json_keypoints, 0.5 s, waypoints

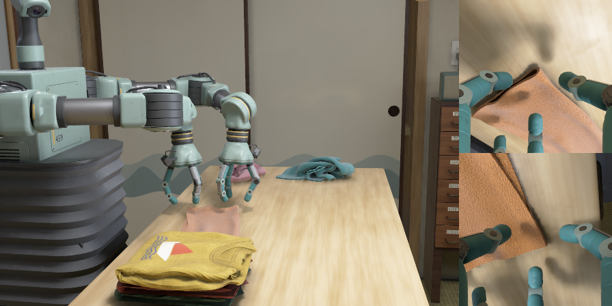R 380 135 869, 9 -10 -99, -70 70 -13, 59, tips 0 -38 147, 32 19 147, -32 19 147. L 502 161 871, -6 -12 -99, 100 -1 -6, 58, tips 0 37 147, 32 -18 147, -32 -18 147. Base. Camera 779 -1281 1290, -19 96 -20, 98 19 -3
{"right": {"points": [368.8, 146.5, 987.6, 407.4, 106.8, 874.0, 351.9, 162.6, 863.4], "thumb": [0.0, -38.1, 146.7], "index": [32.5, 19.1, 146.9], "middle": [-32.3, 18.8, 146.8]}, "left": {"points": [509.7, 175.7, 989.7, 540.7, 160.6, 868.4, 463.2, 161.0, 873.4], "thumb": [0.0, 37.0, 146.7], "index": [31.7, -18.3, 146.6], "middle": [-32.0, -18.4, 147.0]}, "base": [0.0, 0.0, 0.000]}

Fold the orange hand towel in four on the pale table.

{"right": {"points": [377.4, 149.7, 960.6, 411.0, 107.1, 846.4, 362.5, 169.2, 836.6], "thumb": [0.0, -38.1, 146.8], "index": [32.7, 19.3, 147.1], "middle": [-32.8, 19.1, 147.0]}, "left": {"points": [505.6, 163.6, 957.0, 538.6, 152.4, 835.7, 460.9, 149.8, 839.8], "thumb": [0.0, 36.5, 146.8], "index": [32.1, -18.4, 146.7], "middle": [-32.3, -18.7, 147.0]}, "base": [0.0, -0.1, 0.000]}
